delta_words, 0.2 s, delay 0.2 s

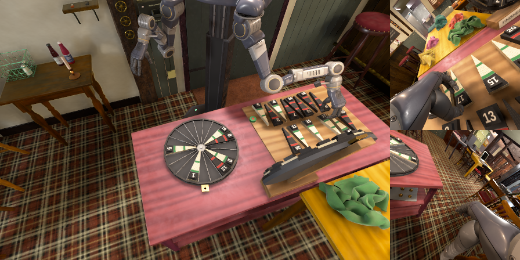R -310 703 942, 0 100 0, -50 0 -86, 96, tips 15 -12 123, 21 106 124, 4 106 125, -13 107 122, -28 104 102. L 689 826 682, 0 100 0, -40 0 92, 36, tips 15 -21 125, 24 -73 126, 6 -72 125, -10 -41 66, -21 -40 59. Base. Camera 887, -2 82 58, 100 3 0

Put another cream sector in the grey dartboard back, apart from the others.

R right 0 L down 16 close 1t500499500i500500500m500500500r500500499l500500500 B500500500
